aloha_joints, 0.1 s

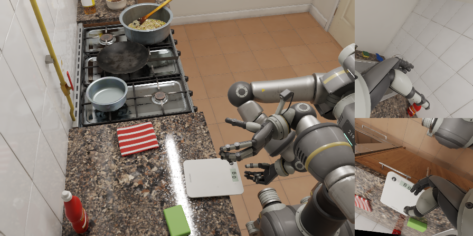R joints 92 17 -123 139 -145 111 147, 402 -93 989, 94 -33 -11, -11 4 -99, 38, tips 13 14 104, 20 64 105, 5 64 105, -8 34 56, -18 33 50. L joints 128 29 -94 121 -145 104 -1, 570 45 1408, 92 -38 -11, -39 -92 -4, 81, tips 13 10 103, 18 -89 104, 3 -90 105, -11 -90 102, -24 -88 86. Torso joints 281. Camera 767 501 2011, -11 -66 -75, -98 17 -1
[2.240, 0.509, -1.643, 2.112, -2.535, 1.810, -0.012, 1.00, 0.013, 0.010, 0.103, 0.018, -0.089, 0.104, 0.003, -0.090, 0.105, -0.011, -0.090, 0.102, -0.024, -0.088, 0.086, 1.606, 0.303, -2.150, 2.422, -2.529, 1.935, 2.558, 0.47, 0.013, 0.014, 0.104, 0.020, 0.064, 0.105, 0.005, 0.064, 0.105, -0.008, 0.034, 0.056, -0.018, 0.033, 0.050, 0.281]

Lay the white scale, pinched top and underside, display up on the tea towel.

[2.242, 0.508, -1.642, 2.112, -2.535, 1.810, -0.014, 1.00, 0.013, 0.010, 0.103, 0.018, -0.089, 0.104, 0.003, -0.090, 0.105, -0.011, -0.090, 0.102, -0.024, -0.088, 0.086, 1.594, 0.228, -2.206, 2.418, -2.531, 1.983, 2.658, 0.47, 0.013, 0.013, 0.104, 0.020, 0.064, 0.106, 0.005, 0.064, 0.105, -0.009, 0.034, 0.056, -0.018, 0.033, 0.051, 0.280]
